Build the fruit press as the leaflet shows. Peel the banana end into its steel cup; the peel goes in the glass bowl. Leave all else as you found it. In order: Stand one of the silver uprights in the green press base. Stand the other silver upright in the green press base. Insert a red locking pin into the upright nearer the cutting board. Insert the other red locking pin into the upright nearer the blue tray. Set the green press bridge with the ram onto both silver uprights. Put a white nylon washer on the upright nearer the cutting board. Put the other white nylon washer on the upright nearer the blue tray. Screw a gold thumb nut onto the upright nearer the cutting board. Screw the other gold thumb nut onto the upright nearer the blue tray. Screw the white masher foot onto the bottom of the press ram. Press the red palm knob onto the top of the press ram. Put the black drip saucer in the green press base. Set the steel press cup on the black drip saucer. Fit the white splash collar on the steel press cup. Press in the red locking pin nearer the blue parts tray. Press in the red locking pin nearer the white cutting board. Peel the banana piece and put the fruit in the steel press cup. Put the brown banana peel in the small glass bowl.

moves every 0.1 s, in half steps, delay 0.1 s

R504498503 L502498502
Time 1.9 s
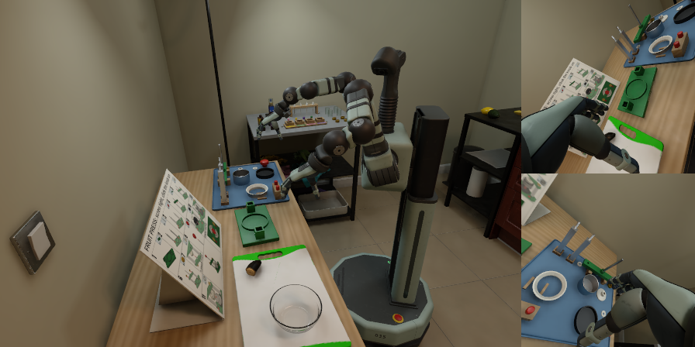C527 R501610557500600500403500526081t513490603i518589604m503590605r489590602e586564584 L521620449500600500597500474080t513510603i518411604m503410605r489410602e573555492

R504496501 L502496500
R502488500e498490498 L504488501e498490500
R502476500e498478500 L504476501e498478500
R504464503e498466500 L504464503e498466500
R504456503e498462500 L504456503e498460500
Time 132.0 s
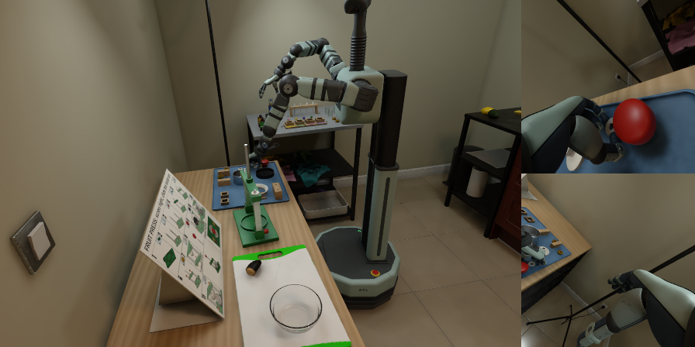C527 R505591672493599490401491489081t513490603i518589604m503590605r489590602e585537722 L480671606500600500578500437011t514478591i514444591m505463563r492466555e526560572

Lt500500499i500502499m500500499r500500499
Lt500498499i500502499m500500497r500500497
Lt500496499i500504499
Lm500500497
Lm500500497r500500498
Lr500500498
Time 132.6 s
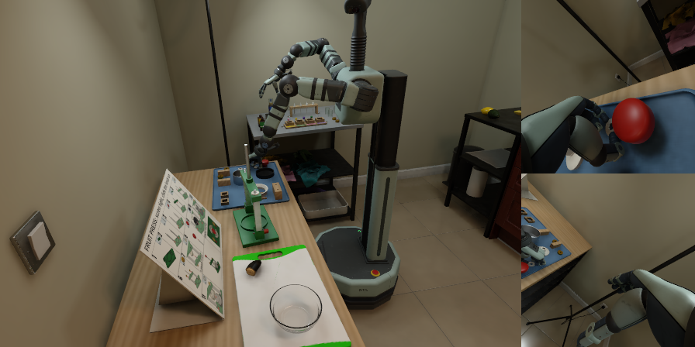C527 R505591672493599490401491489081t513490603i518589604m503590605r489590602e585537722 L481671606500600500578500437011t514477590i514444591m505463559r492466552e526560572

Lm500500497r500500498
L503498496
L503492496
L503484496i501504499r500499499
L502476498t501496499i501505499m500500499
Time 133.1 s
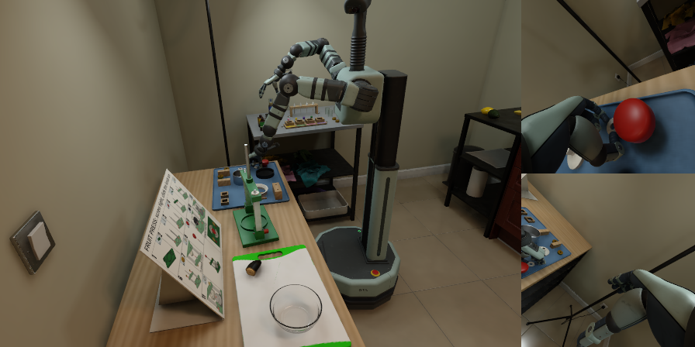C527 R504591672493599490401492489081t513490603i518589604m503590605r489590602e585537722 L481670606500600500578500437010t514477590i515445591m505463556r492466550e526559572

L501462492500498500500
L501448482500496500500m500499498r500499498
L500440460500490500500
L499446429500482500500
L496450406500476500500
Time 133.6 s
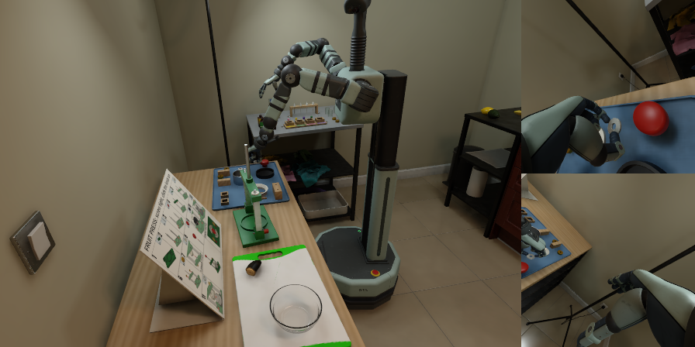C527 R505591672493599490401491489081t513490603i518589604m503590605r489590602e585537722 L480658598500600500582500443010t515477591i515445592m505462554r492465548e529547568

L495454398500476500500
L493454398500476500500
L495454402500476500500
L495452402500476500500
L495452400500476500500
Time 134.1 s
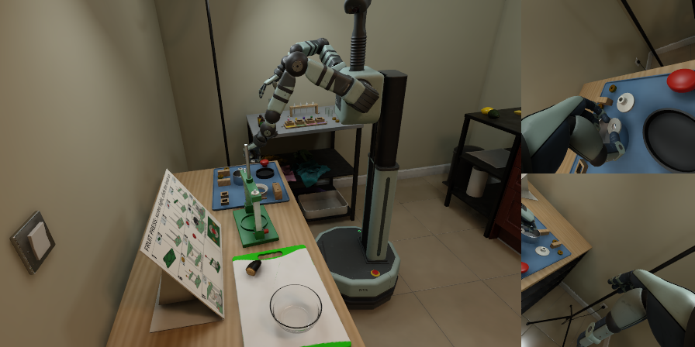C527 R505591672493599490401492489081t513490603i518589604m503590605r489590602e585537722 L479646573500600500593500462010t515477591i515445592m505462554r492465548e534535554

L495454400500474500500
L497454400500474500500
L495454400500476500500
L497454402498476500500
L495454402498476500500
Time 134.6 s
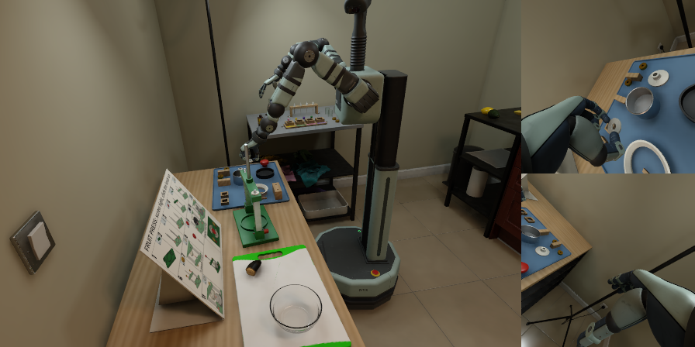C527 R505591672493599490401491489081t513490603i518589604m503590605r489590602e585537722 L478633545500600499599500486010t515477591i515445592m505462554r492465548e541527542

L495452402500474500500t500494498i500505498m500500499r499499499
L495452402500474500500
L497454402500476502500
L497454400498476502500
L497454402498476500500
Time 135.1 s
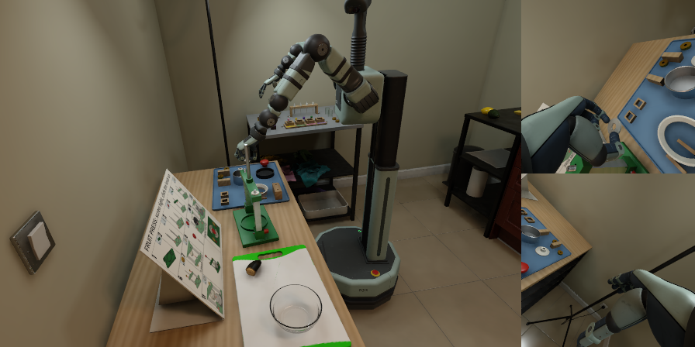C527 R505591672493599490401491489081t513490603i518589604m503590605r489590602e585537722 L476621519500600499600500508010t514477591i514445592m506462553r491464547e549522533

L496454404500476500500
L496454404500476500500
L498476423500480500500
L499514455500488500500
L499532482
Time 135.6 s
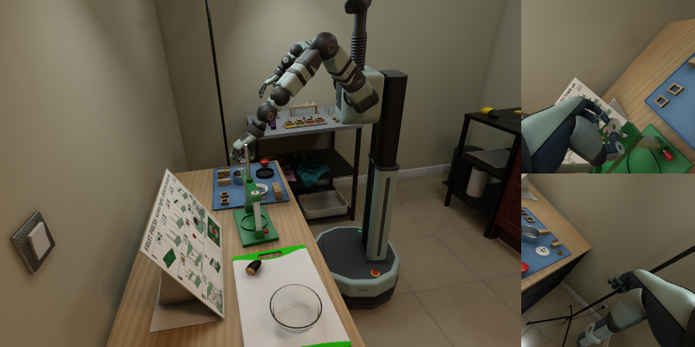C527 R505591672493599490401491489081t513490603i518589604m503590605r489590602e585537722 L475616501500600499597500524010t514477591i514445592m506462553r491464547e551523526

L499520496
hold
hold
hold
hold
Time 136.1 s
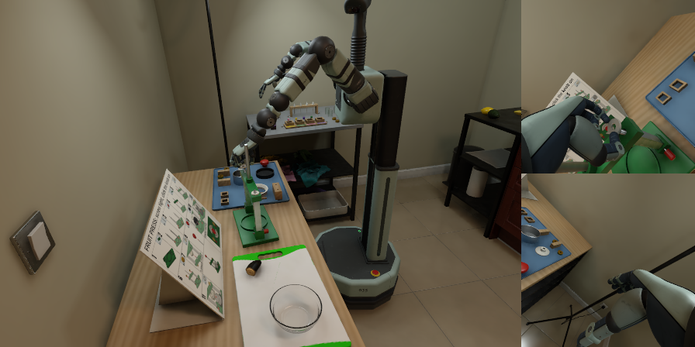C527 R505591672493599490401491489081t513490603i518589604m503590605r489590602e585537722 L475619501500600499597500524010t514477591i514445592m506462553r491464547e550524526

hold
hold
hold
hold
L504498503
hold
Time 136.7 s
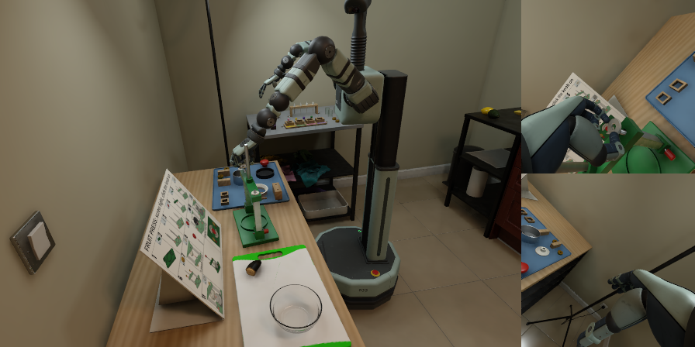C527 R505591672493599490401492489081t513490603i518589604m503590605r489590602e585537722 L475619501500600499597500524010t514477591i514445592m506462553r491464547e550524526

L504498503
hold
L502498500
hold
L506502499
L509506497
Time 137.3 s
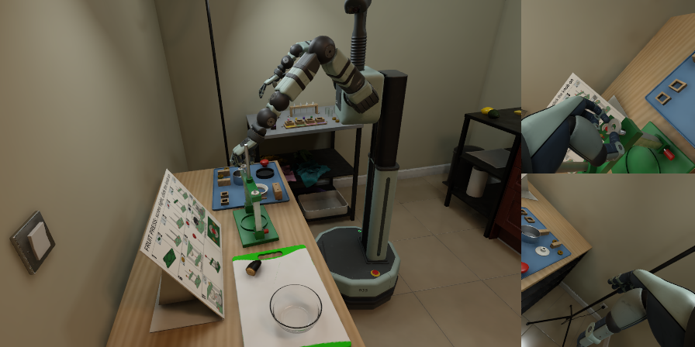C527 R505591672493599490401492489081t513490603i518589604m503590605r489590602e585537722 L475619501500600499597500524010t514477591i514445592m506462553r491464547e550524526

hold
hold
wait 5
L502502500
L502506498
L502508498
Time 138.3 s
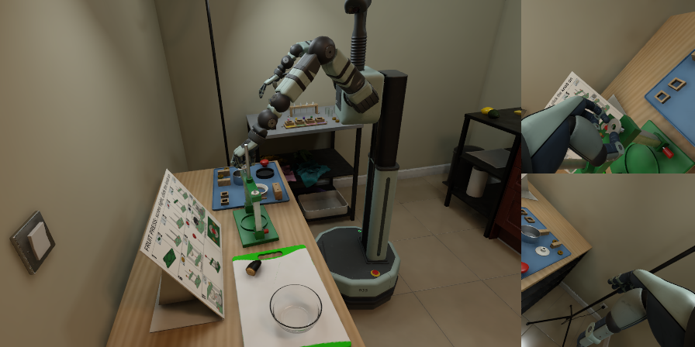C527 R505591672493599490401492489081t513490603i518589604m503590605r489590602e585537722 L476621501500600499597500524010t514477591i514445592m506462553r491464547e550524525

L502506498
L502506500
L502504500t501496499i501504499
L502502500t501498499i501503499m500500502r501501502
Lm500501503r501501503
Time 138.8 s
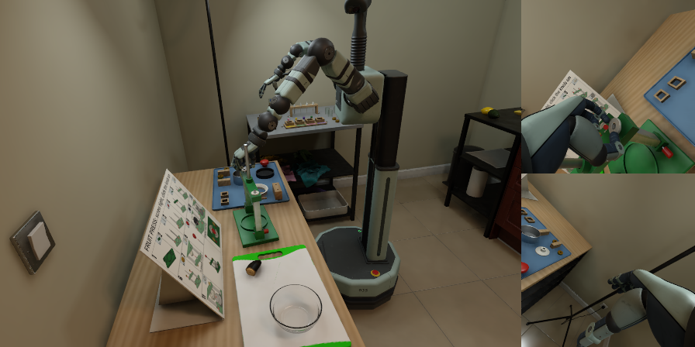C527 R505591672493599490401492489081t513490603i518589604m503590605r489590602e585537722 L476622500500600499597500524010t515477591i515446592m506462553r491464547e549525525

Lm500501503
Lt500497499r500501502
hold
L502502500
L502506500
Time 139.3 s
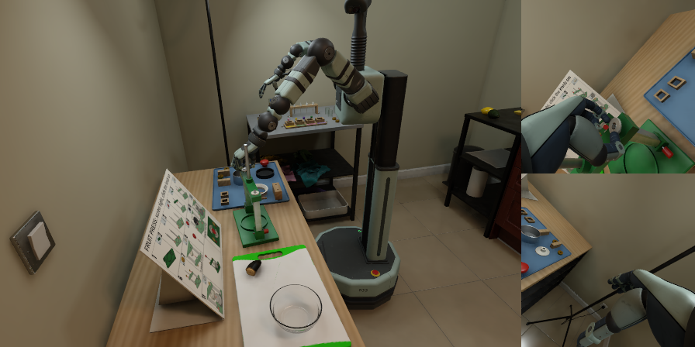C527 R505591672493599490401491489081t513490603i518589604m503590605r489590602e585537722 L476623500500600499597500524010t515477591i515446592m505463556r492465550e549526525

L502508500
L502508500
L502508500
L502508500
L502498500
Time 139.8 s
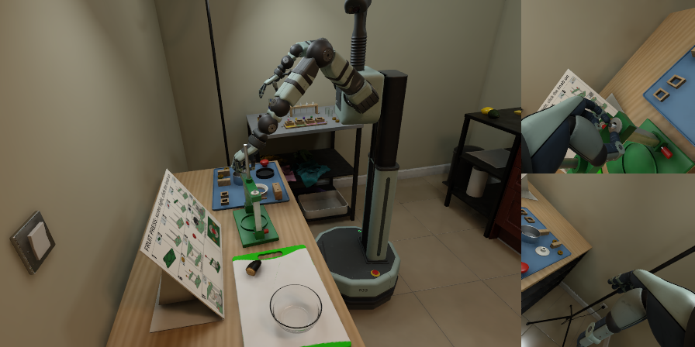C527 R505591672493599490401491489081t513490603i518589604m503590605r489590602e585537722 L476624500500600499597500524010t514477591i515446592m505463556r492465550e548527525

hold
hold
hold
L504498501
hold
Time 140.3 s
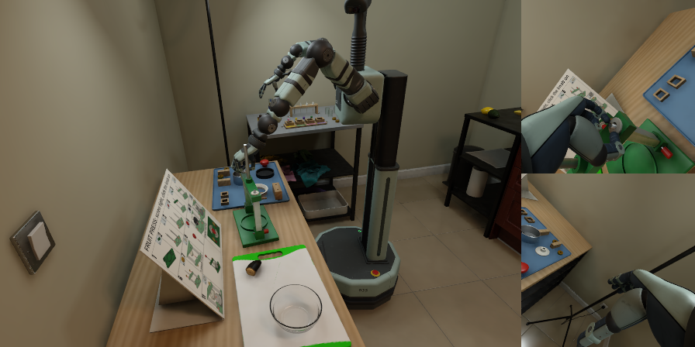C527 R505591672493599490401492489081t513490603i518589604m503590605r489590602e585537722 L476624500500600499597500524010t514477591i515446592m505463556r492465550e548527525

hold
Lt500499499i500501499
Lt500501500i500499500
hold
Li500499500
Lt500502500i500498500
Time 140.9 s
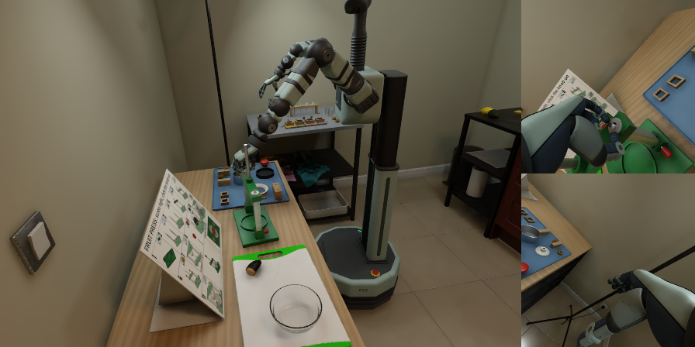C527 R505591672493599490401492489081t513490603i518589604m503590605r489590602e585537722 L476624500500600499597500524011t514478591i515445592m505463556r492465550e548526525

Lt500503500i500497500
Lt499506500i499494500m500500501r500500501
Li499493500m500500504r500501503
Li499495500m500500505r500501504
hold
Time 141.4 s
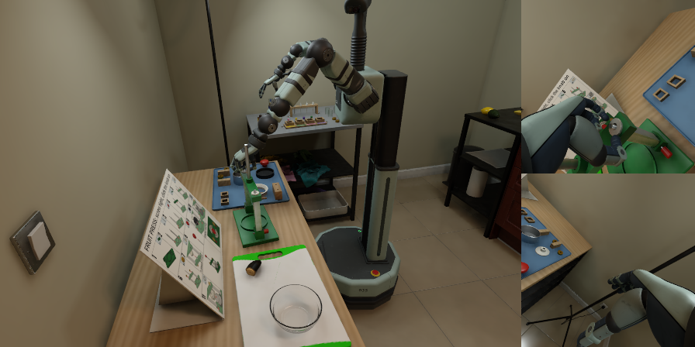C527 R505591672493599490401492489081t513490603i518589604m503590605r489590602e585537722 L476624500500600499597500524020t514484591i514438592m505463558r492466552e548526525

Lm500500503r500500502
hold
L502492500r500500501
L502482500
L504472501
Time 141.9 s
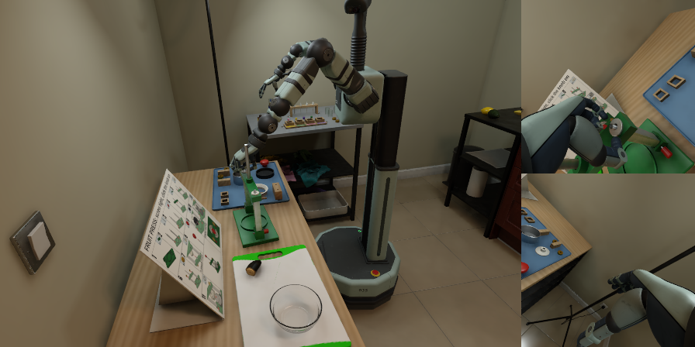C527 R505591672493599490401492489081t513490603i518589604m503590605r489590602e585537722 L476623500500600499597500524021t513484591i514437592m505463562r492466555e549526525

L504464501
L504458501
L502454500
L502466500
L502484498
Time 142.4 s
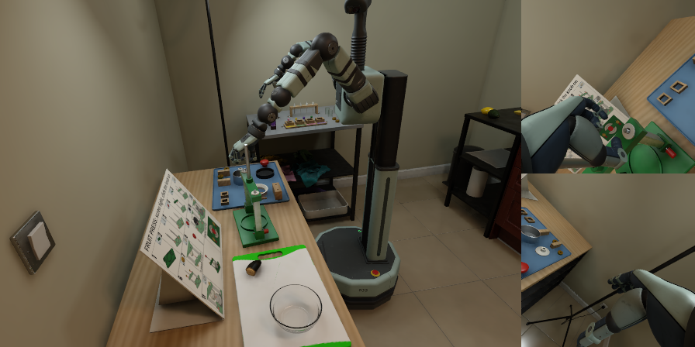C527 R505591672493599490401491489081t513490603i518589604m503590605r489590602e585537722 L476613500500600499597500524021t513484591i514437592m505463562r492466555e553521527

hold
hold
hold
Lt500501501i500498502m500500501
Lt501505507i500492509m499498513
Lt500515513i502482513m498488531
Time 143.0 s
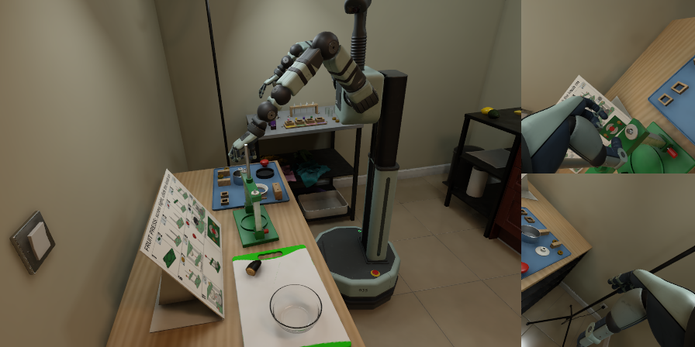C527 R505591672493599490401492489081t513490603i518589604m503590605r489590602e585537722 L476613500500600499597500524023t513485591i514436593m505464563r492466555e553521527

Lt501522511i503478509m499462539
Lt500519505i505484503m501451529
Lt499511500i505493500m502459512
Lt499506499i503498500m501478501
hold
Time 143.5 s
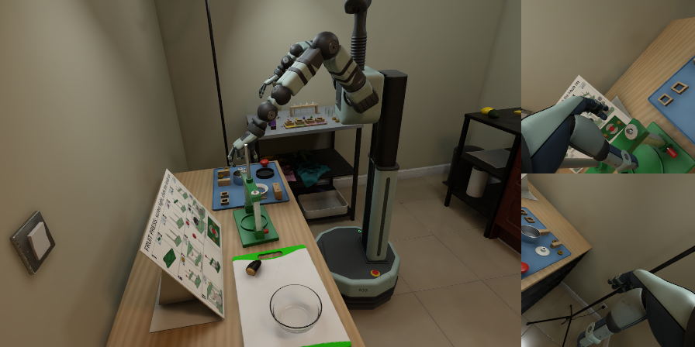C527 R505591672493599490401492489081t513490603i518589604m503590605r489590602e585537722 L476613500500600499597500524080t513508603i519411604m505415606r492466555e553521527

hold
hold
L497512530498500502500t500496501m500501500
L491526561493502503500t500491501i500504501m500505500
L485538585491504503500t499488501i500507501m500508500
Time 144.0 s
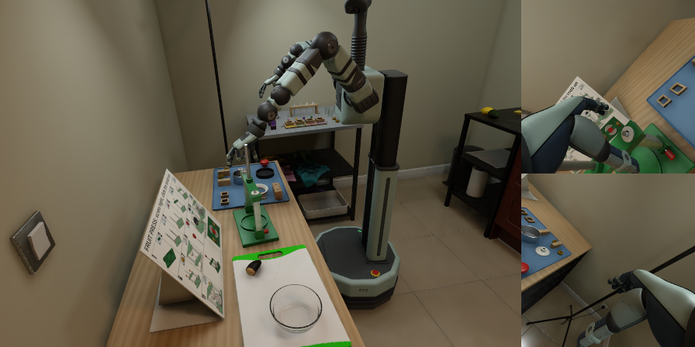C527 R505591671493599490401491489081t513490603i518589604m503590605r489590602e585537722 L475616506499600497597501524080t513507604i519412605m505412605r492466555e551521530

L484542593492506501500t499487501i500510501m500510501
L483544597492506501500t500488500i500510500m500511500
L484544595491506503500t500488500i500510500m500511500
L487540587491506503500t500495500i500510500m500511500
L489534573493504503500t500495500i501510500m500505500
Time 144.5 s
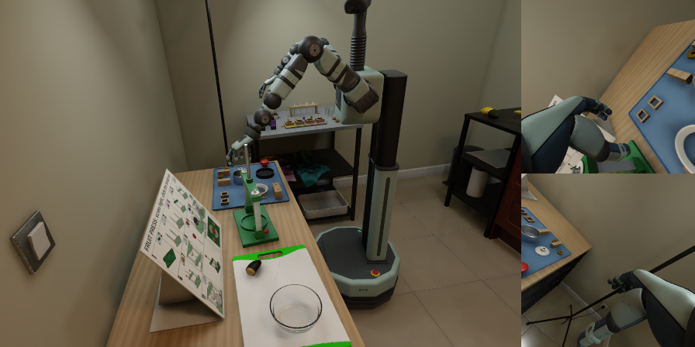C527 R505591672493599490401492489081t513490603i518589604m503590605r489590602e585537722 L470627529497599490598504518049t513490605i519428606m505428605r492466555e542525546

L495520544i501504500m500505500
Lt500501500i501500500m500501500
L502498498500502500500t500496500i500501500m500503500
Lt499500500m500501500
L503498496500500500500t500498500m500501500
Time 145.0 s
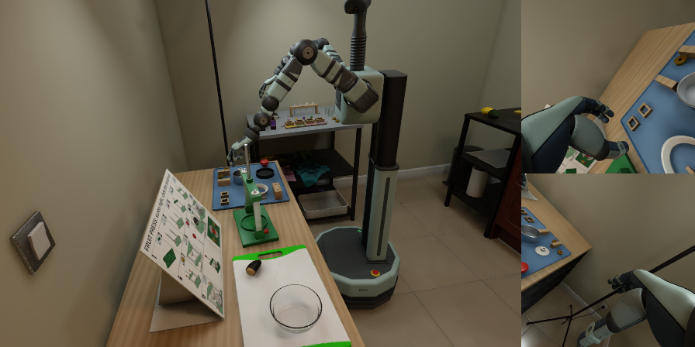C527 R505591672493599490401491489081t513490603i518589604m503590605r489590602e585537722 L469629535496599488598506517041t513487605i520433606m505433605r492466555e540527550

Lt500501500m501501500 B501501499
Li500501500 B504505489
Lm500501500 B511512474
B516518461
B516518463
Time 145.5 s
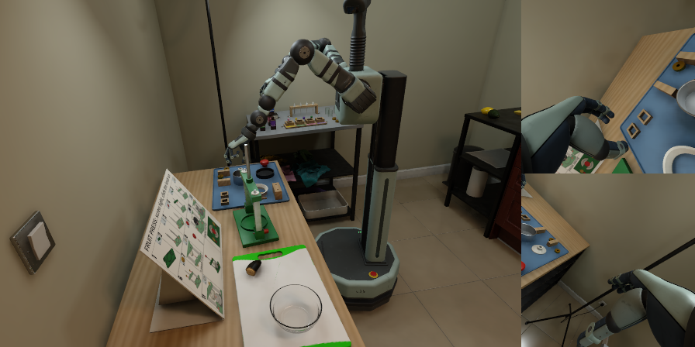C527 R505591676492599490400491497081t513490603i518589604m503590605r489590602e588536720 L459629542496599488599506509041t512487605i520434606m505434605r492466555e532527551

B510512476
hold
hold
hold
hold
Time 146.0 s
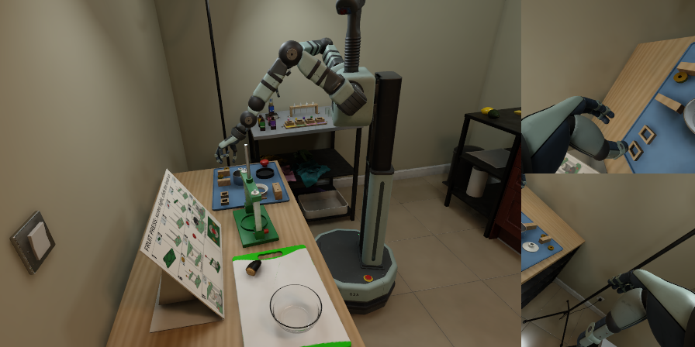C527 R506590677491599491400491500081t513490603i518589604m503590605r489590602e591537719 L456629544495599488600506507040t512488605i520434606m505434605r492466555e528527552

hold
hold
hold
L502498498
hold
